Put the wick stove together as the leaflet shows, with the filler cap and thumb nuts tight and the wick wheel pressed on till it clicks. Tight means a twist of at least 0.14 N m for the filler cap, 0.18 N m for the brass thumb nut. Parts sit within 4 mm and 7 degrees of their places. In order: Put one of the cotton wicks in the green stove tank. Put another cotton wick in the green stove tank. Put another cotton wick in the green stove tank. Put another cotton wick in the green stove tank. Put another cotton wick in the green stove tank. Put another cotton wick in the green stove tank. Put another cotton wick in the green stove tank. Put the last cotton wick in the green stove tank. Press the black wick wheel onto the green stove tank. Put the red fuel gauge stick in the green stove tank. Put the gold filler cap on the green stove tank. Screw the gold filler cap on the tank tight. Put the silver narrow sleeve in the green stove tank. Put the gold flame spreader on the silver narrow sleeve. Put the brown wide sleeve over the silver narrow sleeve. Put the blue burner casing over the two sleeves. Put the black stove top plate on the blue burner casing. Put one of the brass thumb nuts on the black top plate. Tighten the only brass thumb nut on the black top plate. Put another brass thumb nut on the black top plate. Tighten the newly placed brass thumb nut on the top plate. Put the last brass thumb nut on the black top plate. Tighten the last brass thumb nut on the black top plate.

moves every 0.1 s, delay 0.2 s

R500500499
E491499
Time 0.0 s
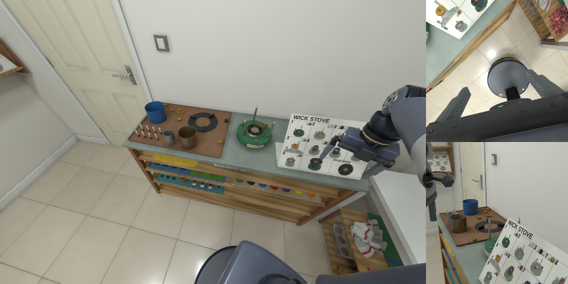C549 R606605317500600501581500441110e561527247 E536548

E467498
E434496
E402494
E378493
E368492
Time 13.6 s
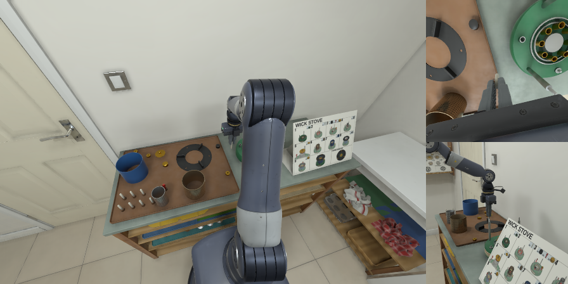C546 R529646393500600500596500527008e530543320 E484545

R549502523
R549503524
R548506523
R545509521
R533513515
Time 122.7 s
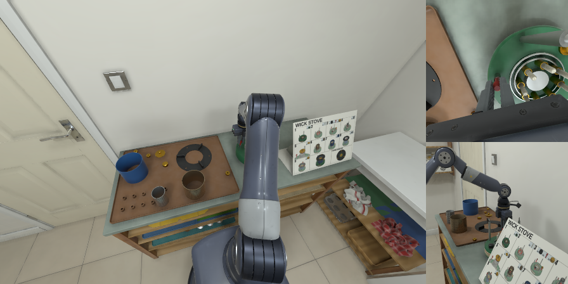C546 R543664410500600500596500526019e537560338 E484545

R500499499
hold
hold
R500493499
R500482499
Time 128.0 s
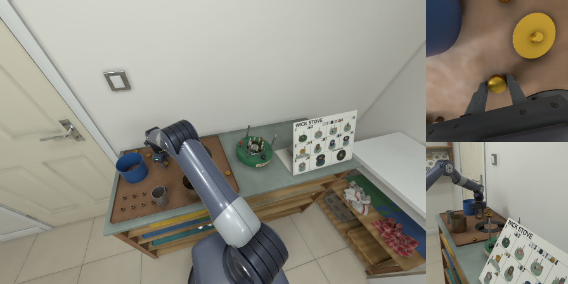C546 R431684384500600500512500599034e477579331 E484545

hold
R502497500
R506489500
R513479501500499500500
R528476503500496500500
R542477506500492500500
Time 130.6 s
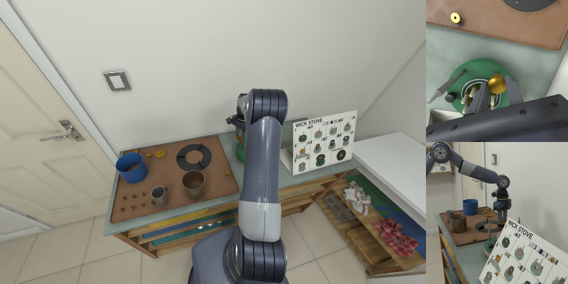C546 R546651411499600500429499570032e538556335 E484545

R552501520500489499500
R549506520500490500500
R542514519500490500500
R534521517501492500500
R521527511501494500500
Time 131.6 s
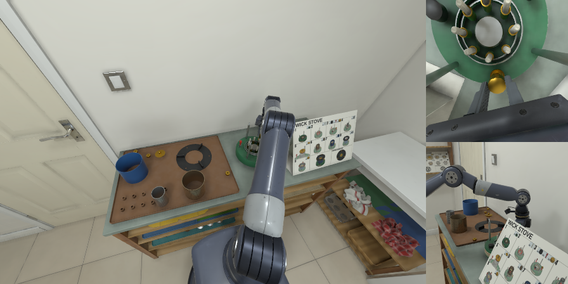C546 R578664425500600500413500550032e555581347 E484545

R499500499500499500500
R499504498
R500508498
R500511499
R500510499
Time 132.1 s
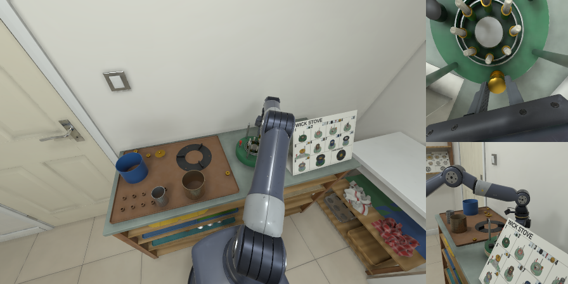C546 R578666425500600500413500549032e555581348 E484545

hold
R500501499500500499500
hold
hold
R500501499500522500500
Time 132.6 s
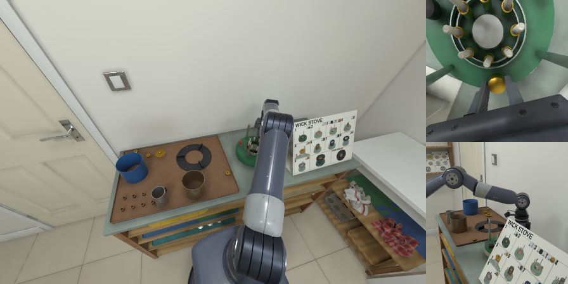C546 R578669425500600500413500549032e555582348 E484545

R500501499500544499500
R500501499500552499500
R500501499500553499500
R500501499500553499500
R500501499500552499500
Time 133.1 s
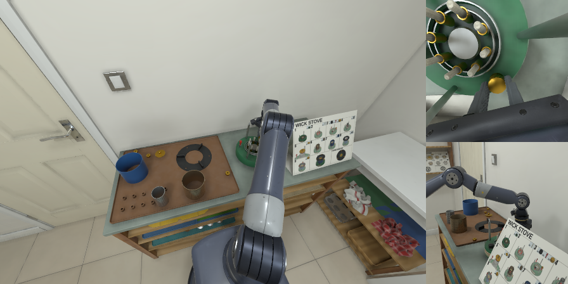C546 R578669425500600500456500590032e555582348 E484545

R500501499500552500500
R500501500500552500500
R500501500500553499500
R500501500501554499500
R501501500501552499500
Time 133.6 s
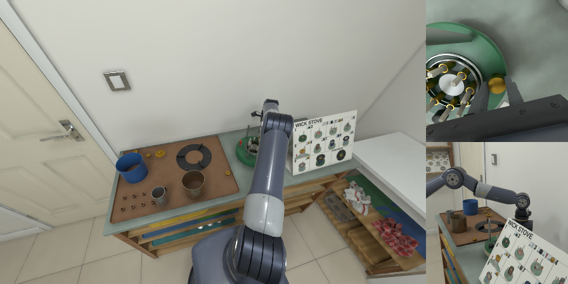C546 R578669425500600500551500586032e555583349 E484545

R501500500501553499500
R501500500500553499500
R501500500501552499500
R501500500501553499500
R501500499501553499500
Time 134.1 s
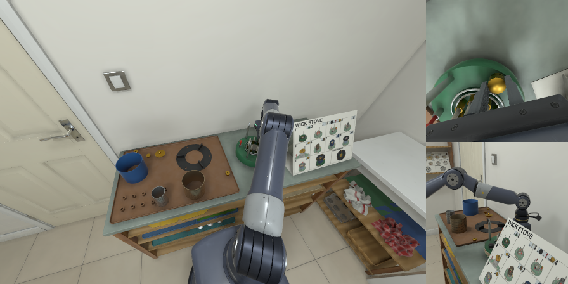C546 R578669425500600499600500506032e555583349 E484545

R501500499500553499500
R501500499500551499500
R501500499500552499500
R501500499500552499500
R501500499500553499500
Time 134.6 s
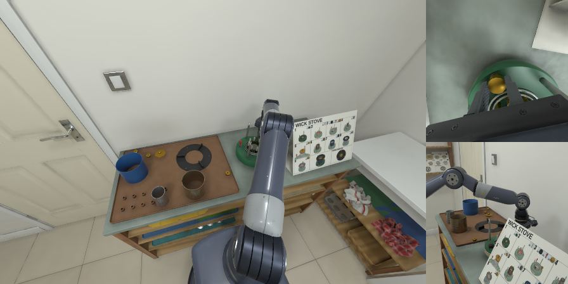C546 R578669425500600500561500421032e555583348 E484545

R501500499500553499500
R501500499500552499500
R501500499500552499500
R501500499500552499500
R501500499500552499500
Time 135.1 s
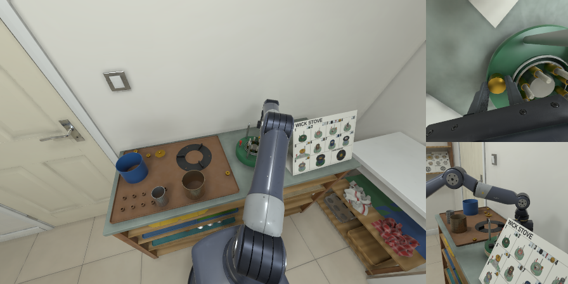C546 R578669425500600500467500406032e555583348 E484545

R501500499501552499500
R500500499501552499500
R500500499500552499500
R500500499500549499500
R500500499500529499500
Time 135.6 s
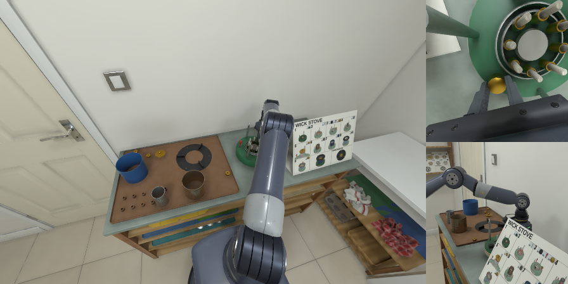C546 R578669425500600500403500475032e555582348 E484545

R501499499500511499500
hold
hold
R501500499500496500514
R501500499500490500511
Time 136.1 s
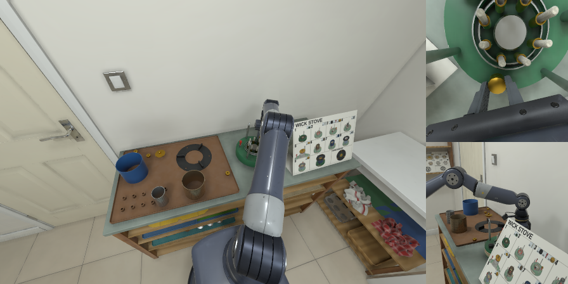C546 R578669425500600500401500511031e555583348 E484545

R500500499500472500500
R499498499500454500500
R499498499500446500500
R500499499500445500500
R500499499500445501500
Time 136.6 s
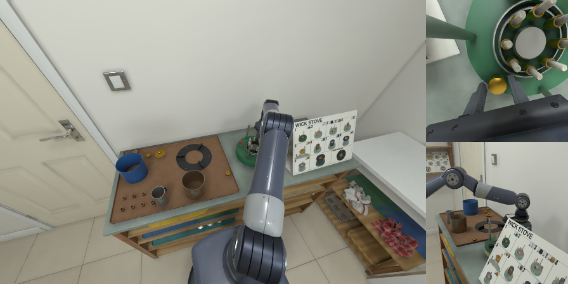C546 R578669425500600500408500462042e555583348 E484545

R500499499500445501500
R500499499500444501500
R500499499500444500500
R500499499500445500500
R500499499500445501500
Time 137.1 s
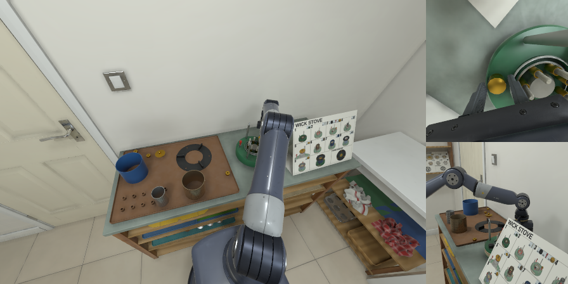C546 R578669425500600500487500401042e555583348 E484545

R500499499500445501500
R500499499500444500500
R500499499500445500500
R500499499499445501500
R500499499499444501500
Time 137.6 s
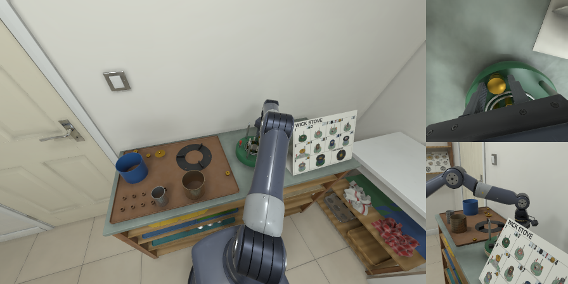C546 R578669425501600500585500447042e555582348 E484545

R500499499500445500500
R499499499500445500500
R499499499500444501500
R500499499500445501500
R501499499500444500500
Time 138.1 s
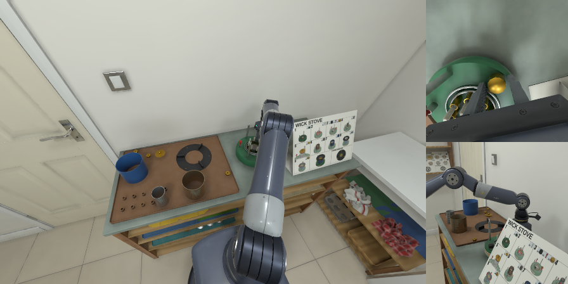C546 R578669425500600500593500538042e555583348 E484545

R500499499500445500500
R499499499500445501500
R500499499500445501500
R500499499500444500500
R500499499500445500500
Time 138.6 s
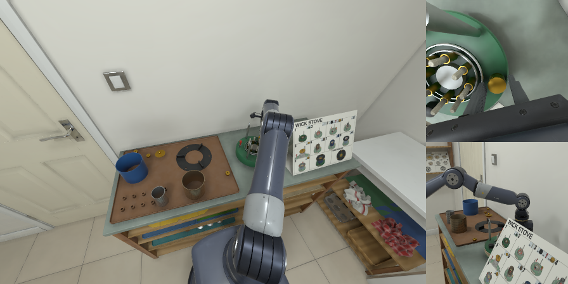C546 R578669425500600500513500599042e555583348 E484545

R500499499500445500500
R500499499500445501500
R500499499500449501500
R500499499500467500500
hold
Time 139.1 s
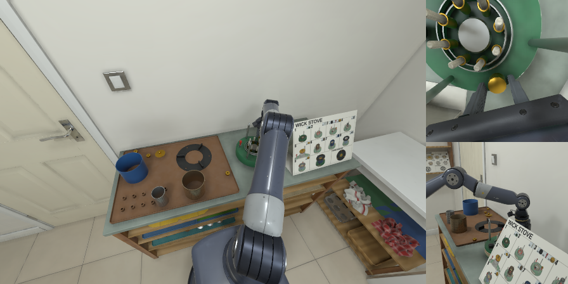C546 R578669425500600500422500562042e555583348 E484545

hold
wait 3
R499499499
R498499499
hold
hold
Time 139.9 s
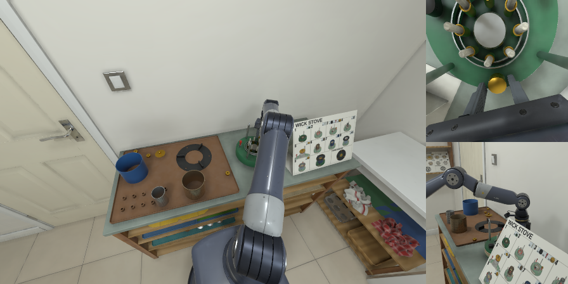C546 R578670425500600500411500546042e555583348 E484545

hold
R500499499500503500460
R500499499500510500460
R500499499500528500462
R499499499501545500500
R499499499501553499500
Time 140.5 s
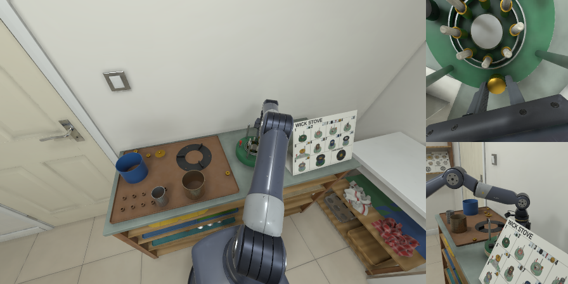C546 R578669425500600500418500557032e555583348 E484545

R499499499500556499500
R499499499500556500500
R499499499500555500500
R499499499500555499500
R499499499500555499500
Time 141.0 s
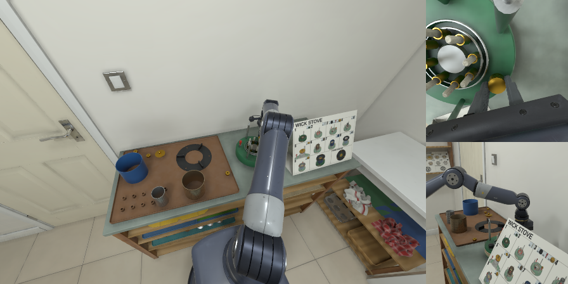C546 R578670425500600500504500600031e555583348 E484545

R499499499500556499500
R499499499501556500500
R499499499501555499500
R499499499501556499500
R499499499501556499500
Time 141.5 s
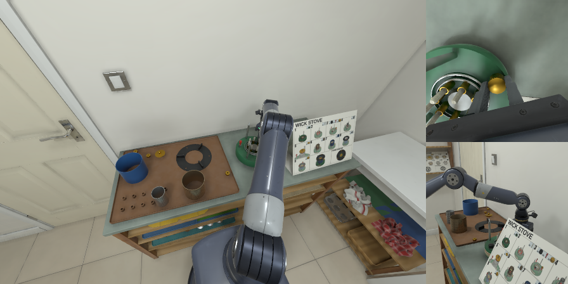C546 R578670425500600500583500556031e555583348 E484545

R499499499501555499500
R499499499500555499500
R499499499500556499500
R499499499500555499500
R499499499500556499500
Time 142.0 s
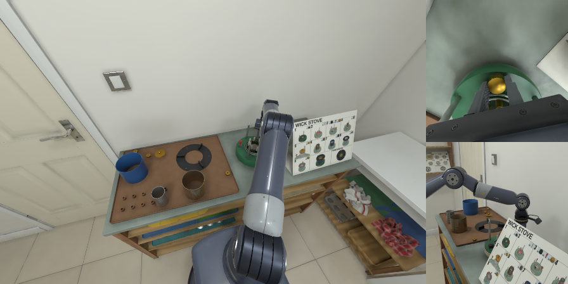C546 R578670425500600500585500448031e555583348 E484545

R499499499500556499500
R499499499500555499500
R499499499500555499500
R499499499500555499500
R499499499500556499500
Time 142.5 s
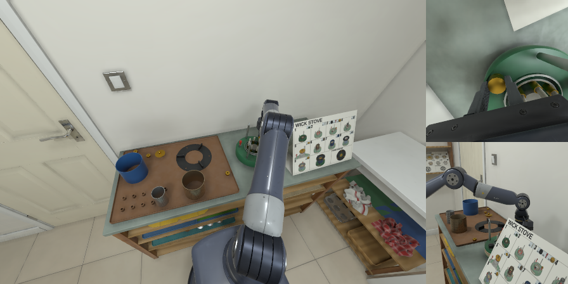C546 R578670425500600500508500400031e555583348 E484545

R499499499501556499500
R499499499501555499500
R499499499501555499500
R499499499501555499500
R499499499500551499500
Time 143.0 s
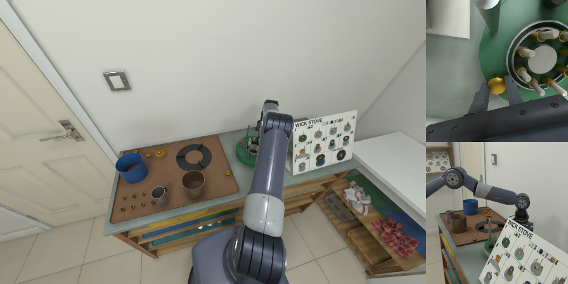C546 R578670425500600500418500443031e555583348 E484545

R499499499500532499500
hold
R499499499500502500500
hold
hold
